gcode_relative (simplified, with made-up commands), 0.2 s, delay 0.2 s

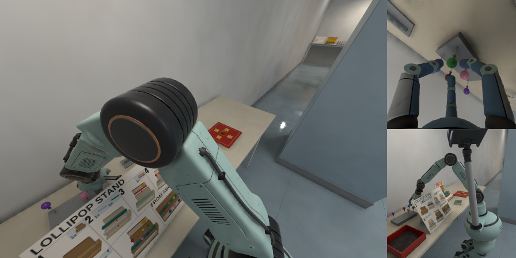R 530 208 125, 43 7 -90, -30 95 -7, 37, tips 0 -26 146, 23 13 146, -23 13 146. Base. Camera 32 146 670, 52 -58 -63, -75 -67 0

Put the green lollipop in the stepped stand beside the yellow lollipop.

G91 G1 X4.7 Y1.5 Z-9.1
